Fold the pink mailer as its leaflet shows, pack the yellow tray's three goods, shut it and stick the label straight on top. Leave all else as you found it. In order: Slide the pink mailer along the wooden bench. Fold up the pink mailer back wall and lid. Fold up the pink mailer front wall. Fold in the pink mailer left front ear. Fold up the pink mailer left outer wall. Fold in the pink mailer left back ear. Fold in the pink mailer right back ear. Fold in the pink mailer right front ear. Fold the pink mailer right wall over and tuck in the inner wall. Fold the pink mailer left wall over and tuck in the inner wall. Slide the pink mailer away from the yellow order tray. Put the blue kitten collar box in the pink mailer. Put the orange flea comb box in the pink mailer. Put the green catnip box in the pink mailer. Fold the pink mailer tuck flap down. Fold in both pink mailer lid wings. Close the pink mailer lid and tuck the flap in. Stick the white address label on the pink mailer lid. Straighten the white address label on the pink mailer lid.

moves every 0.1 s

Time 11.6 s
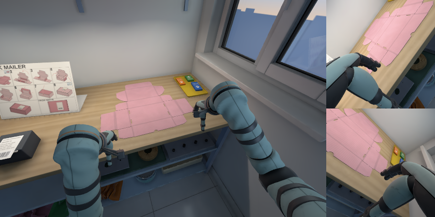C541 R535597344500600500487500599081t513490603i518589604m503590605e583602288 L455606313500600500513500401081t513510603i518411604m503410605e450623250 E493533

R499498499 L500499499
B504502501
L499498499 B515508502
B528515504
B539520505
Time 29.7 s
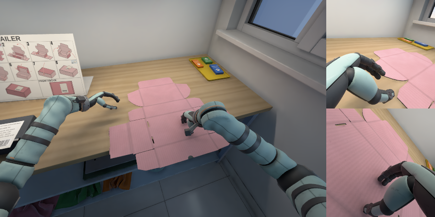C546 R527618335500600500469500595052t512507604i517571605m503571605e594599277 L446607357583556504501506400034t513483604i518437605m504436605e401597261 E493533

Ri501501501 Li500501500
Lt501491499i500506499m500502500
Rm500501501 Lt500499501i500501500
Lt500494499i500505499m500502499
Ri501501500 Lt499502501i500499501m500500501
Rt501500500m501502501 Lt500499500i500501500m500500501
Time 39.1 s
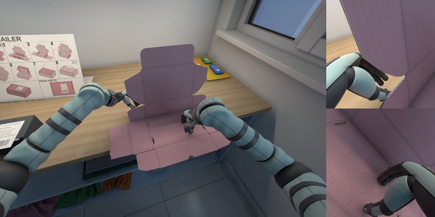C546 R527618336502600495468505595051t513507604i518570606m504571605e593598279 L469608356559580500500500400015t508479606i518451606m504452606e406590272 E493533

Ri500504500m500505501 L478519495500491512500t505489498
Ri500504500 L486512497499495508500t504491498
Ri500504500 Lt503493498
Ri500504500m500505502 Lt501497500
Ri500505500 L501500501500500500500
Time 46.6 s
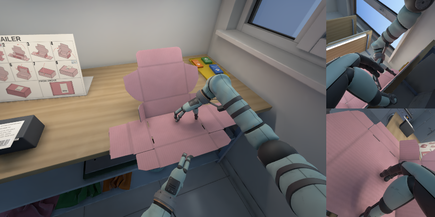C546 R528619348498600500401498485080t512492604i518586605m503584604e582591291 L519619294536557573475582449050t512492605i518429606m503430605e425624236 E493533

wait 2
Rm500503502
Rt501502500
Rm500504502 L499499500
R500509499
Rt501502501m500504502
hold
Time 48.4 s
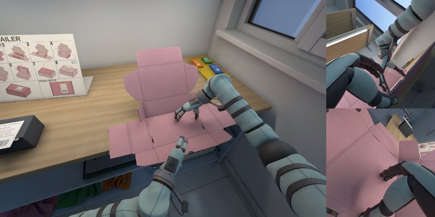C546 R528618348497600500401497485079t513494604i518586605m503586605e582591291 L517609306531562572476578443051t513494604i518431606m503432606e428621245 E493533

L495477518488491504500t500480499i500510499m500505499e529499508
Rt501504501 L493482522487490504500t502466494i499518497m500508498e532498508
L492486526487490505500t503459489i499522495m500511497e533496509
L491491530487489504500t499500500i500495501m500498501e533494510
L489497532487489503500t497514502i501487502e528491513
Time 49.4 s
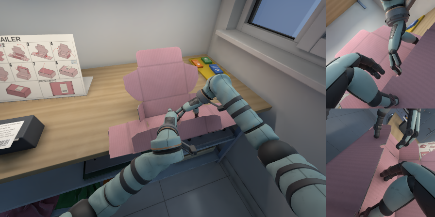C546 R528618348497600500401497485079t513494604i518586605m503586606e582591291 L508606331503587549495549413048t514495605i518434605m503434605e449615256 E493533

Lt496498500
Lt496496500
Lt496494500
Rm501504500 Lt496493499
Lt496492499
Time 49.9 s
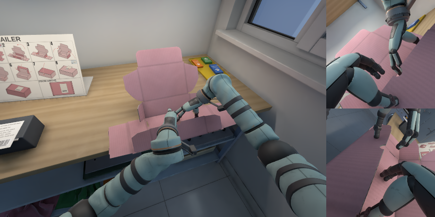C546 R528618348497600500401498485079t513494604i518586605m503586605e582591291 L508606331503587549496550413048t513494605i518434605m503434605e449615256 E493533

L502495493t499496500m500499500e499500501
Rt502504500 L507487479t500496500i500498500m500498500e502499502
L507486468t501499500i500495500m500495500e500500500
Rm501504501 L503493463t501500500e495504495
L491497465t500503500i500494500m500494500e491509487
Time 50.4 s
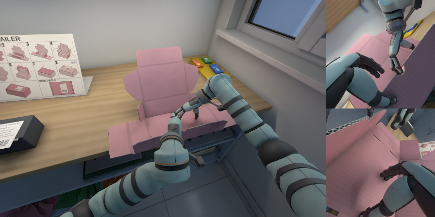C546 R528618348498600500401498485079t513495604i518586605m504587605e582590291 L510602319503586550495550414048t512491604i518431605m503430605e449616255 E493533

L477496470e486512482
Rt501503501m501502502 L467493475t500505500i500496500m500496500e481512482
L463490480i500497500m500497500e480510484
L470491486e484507488
L485496493
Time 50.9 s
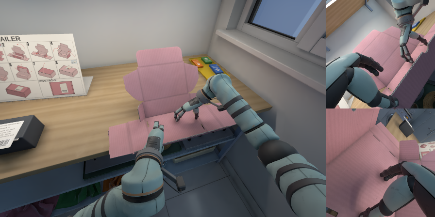C546 R528618348498600500401498485080t513494604i518586605m504586605e582591291 L496598307503586550495550414058t512496604i518425605m503425606e440621247 E493533

hold
Rt500504500
hold
L499499500
hold
Rt500504501
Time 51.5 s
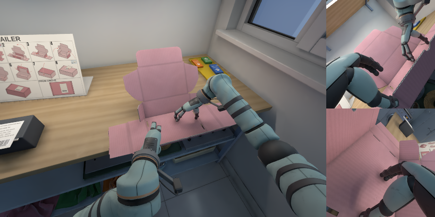C546 R528618348498600500401498485079t513494603i518586605m503587605e582590291 L495598306503586550495550414059t512496604i518425605m503425605e440621246 E493533

Rm501502501 L498500500
hold
hold
hold
Rt500504500 L480506497500499500500
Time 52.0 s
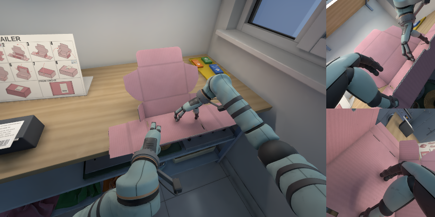C546 R528618348498600500401498485079t513494604i518586605m503586605e582591291 L494598306503586550495550414059t512496604i518425605m503425605e439621246 E493533

L463515495500498500500
Rm501502501 L466521501e457501487
Rt500504501 L478522510e463494497
L490510520500506500500
L497496526500514500500
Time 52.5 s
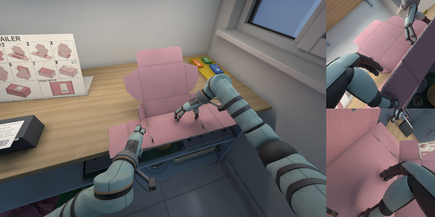C546 R528618348498600500401498485079t513494604i518586605m503586605e582591291 L481606311505586550491550414060t512497604i518425605m503425605e419620243 E493533

L502491524500517500500
L506492521500517500500
Rt500503500 L509493518500517500500t501499500
L511494515500517500500
L514496514500517499500t501498501
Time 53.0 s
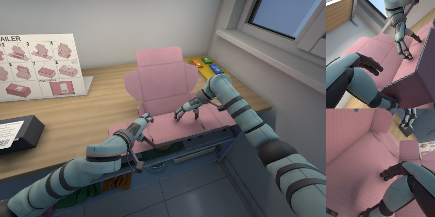C546 R528618348498600500401498485079t513494603i518586605m503586605e582590291 L486603321521587546463550422062t512499604i518425605m503425605e406607255 E493533

Rt500504501m501502502 L516497513500517499500
L517498511500517500500t502497501
L517500509499517500500e492476519
L518502507499517499500t501497500
Rt500503500 L520503504500517499500
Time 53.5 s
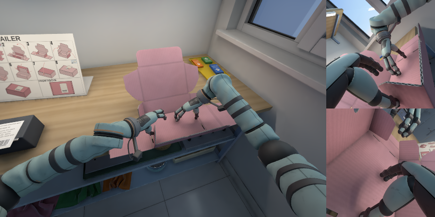C546 R528618348498600500401498485079t513494604i518586605m503585605e582591291 L496603326534587536440550437060t513497605i518425605m503425605e402595265 E493533

Rm501503501 L522505500500517499500t501497500
L524508497500517499500
L525511492500517500500
Rt500504501 L525513488500516500500
L515508491500509499500
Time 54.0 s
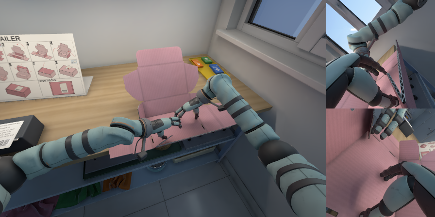C546 R528618348498600500401498485079t513494603i518586605m503586605e582590291 L510609322544587525424550458058t513495605i518425605m503425605e405587273 E493533

Lt500500499
L500500499500501500500
Rt500503500 Lt500501499
hold
Lt500501500
hold
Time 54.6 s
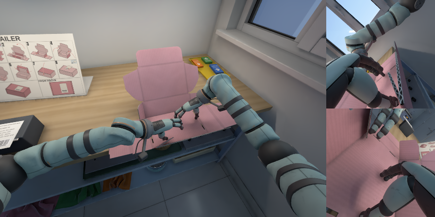C546 R528618348498600500401498485079t513495603i518586605m503586605e582590291 L510609321544586524424550460058t513496604i518425605m503425605e406586273 E493533

Rt499504501 L497498501500498500500t500499501i500502500m500502500
L485491506500493499500
L472483509501488497500t501496501m500503500
L466482504503485496500i500501500m500501500
Rt499503500 L465483496504485495500t501487499i500507500m500503499
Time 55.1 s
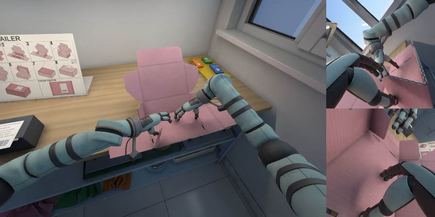C546 R528618348498600500401498485079t513494604i518586605m503586605e583590291 L498602323543584535435555448053t513493605i518427605m503427606e400591266 E493533

L467486488505486494500t501477497i499515499m500507499
L469489483507487493500t502473494i499518498m500510498
L467492480508488492500t499505500i500499500m500501500
Rt500504501 L464497479508489493500t499513502i501494501m500501501
L467505476508490493500t499517503i501491501m500498501
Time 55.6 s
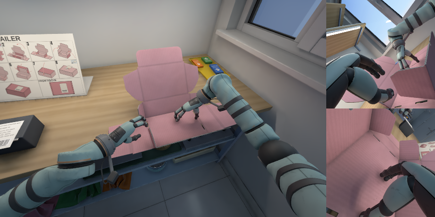C546 R528618348498600500401498485079t513495603i518586605m503586605e582590291 L481598315542573553454568443034t513481604i517436605m503433605e392604242 E493533

L475513472508492493500
L485522468509493494500
Rt499504500 L493526468509493495500t500502500
L498517480505496497500
L500506494
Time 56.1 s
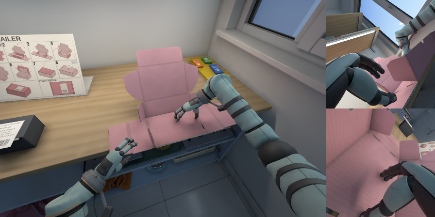C546 R528618348498600501401498485078t512495603i518586605m503586605e582591291 L473607301542560568468580449044t513489605i518432605m503433605e398616208 E493533

Rt500503500m502503501
hold
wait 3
L500499501500500499500
hold
hold
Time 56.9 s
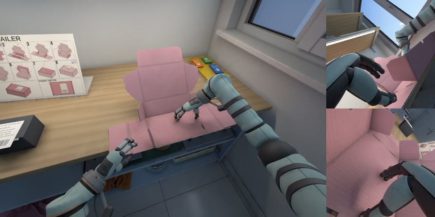C546 R528618348498600500401498485079t513495603i518586605m504586605e582590291 L474608301542560568469580449044t513489605i518432605m503433605e399617207 E493533

L500500500
Rm501502501
hold
hold
Rm501502502
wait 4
L500502501
L501514503501500500500t500503500i500497500m500497500
L502525506502500499500
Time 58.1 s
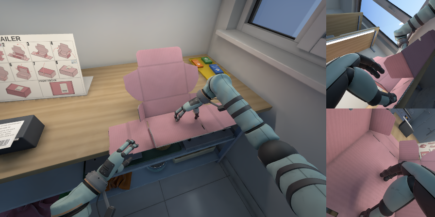C546 R528618348497600500401498485078t513495603i518586605m503586606e582591291 L474612302543559569469581450046t513490605i518431605m503432605e400617206 E493533

L504525511502500499500t500505500i500495500m500495500
L505520517501500499500
Rm502502501 L506513526
L506504529t500501500
L503488519501500501500
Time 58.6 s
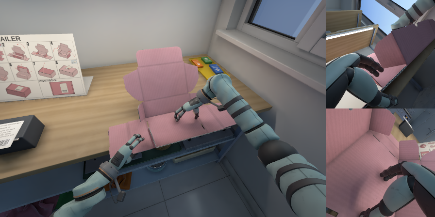C546 R528618348498600500401498485078t513495603i518586605m504586605e582591291 L477619313543557570470582451054t513494605i518427605m503428605e406621213 E493533

Rt500503500 L502474506502500503500
Rm501502501 L505471500503500509500
L509474499504501513500
L513477501503501516500e490488534
L517479503502500517500t500498500e496488541
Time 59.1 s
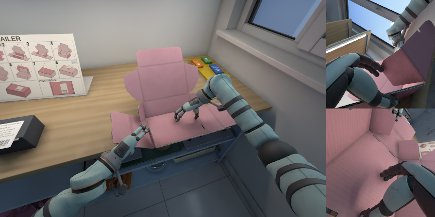C546 R528618348498600500401498485077t513496603i518586605m504586605e582590291 L481607314533561572454577456056t513495605i518427605m503427605e402617226 E493533

L521482505501500517500
L524485505500502517500t500497500
L525489506499503517500t500495500i500502500m500501500
L525492506499505516500t501491500i500505500m500503500
L524496504499506516500t501487500i499507500m500504500
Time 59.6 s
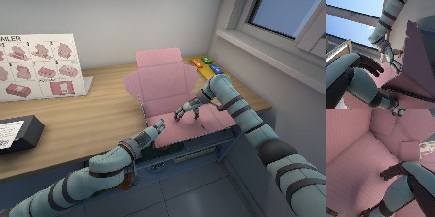C546 R528618348498600500401498485077t513496603i518586605m504586605e582591291 L494600317514569572428556460053t512495604i518430605m503429605e407611250 E493533

L521499503499506515500t501498500i500499500m500499500
L513500501499505509500i500496500
hold
hold
Rm500503501 L499498500499499499500t503497500
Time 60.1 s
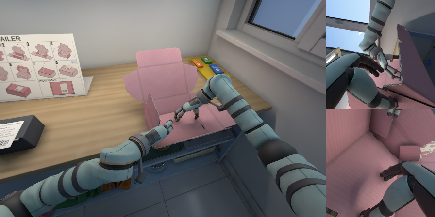C546 R528618348498600500401498485077t513496603i518586605m504586605e582591291 L499600317509571570420547463056t511496604i518428605m503428605e410606259 E493533

L493492500495496496500t503496500
L486487499492492493500
L483487498491489493500t502495501
L483488496491488494500t502496501
L485490493491488494500e508507496
